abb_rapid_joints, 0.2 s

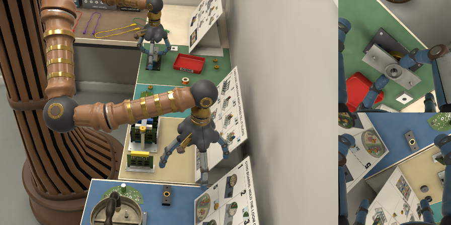R joints 102 53 -81 104 55 -105 -96, 445 -679 1013, 0 0 -100, 0 100 0, 195, tips 0 -110 179, 109 0 179, 0 109 179, -109 0 179. L joints 78 36 -114 118 33 -100 28, 470 188 854, 0 0 -100, -95 32 0, 38, tips 0 27 162, 116 0 177, 0 -30 162, -129 0 171. Torso joints 494. Base. Camera 143 -1465 1973, 19 72 -67, 98 -21 5
T_ROB_R: MoveAbsJ [102.2,53.4,-81.3,104.4,55.3,-105.3,-95.6], vmax, fine, tool0;
T_ROB_R: g_MoveTo 195.4;
T_ROB_R: Set_thumb [0.0,-109.6,178.9];
T_ROB_R: Set_index [109.4,0.0,179.0];
T_ROB_R: Set_middle [0.0,109.4,179.0];
T_ROB_R: Set_ring [-109.4,0.0,179.0];
T_ROB_L: MoveAbsJ [77.9,35.9,-113.7,118.2,32.9,-99.9,28.3], vmax, fine, tool0;
T_ROB_L: g_MoveTo 37.7;
T_ROB_L: Set_thumb [0.0,26.8,162.2];
T_ROB_L: Set_index [116.3,0.1,176.5];
T_ROB_L: Set_middle [0.1,-30.5,161.6];
T_ROB_L: Set_ring [-128.8,-0.2,171.2];
Set_torso [494.2];
Set_base [0.0,0.0,0.0];

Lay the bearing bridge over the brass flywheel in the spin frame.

T_ROB_L: g_MoveTo 42.7;
T_ROB_L: Set_thumb [0.0,29.9,161.8];
T_ROB_L: Set_index [116.0,0.1,176.7];
T_ROB_L: Set_middle [0.1,-34.0,163.7];
T_ROB_L: Set_ring [-127.3,-0.2,172.3];
Set_base [0.1,-0.2,0.0];
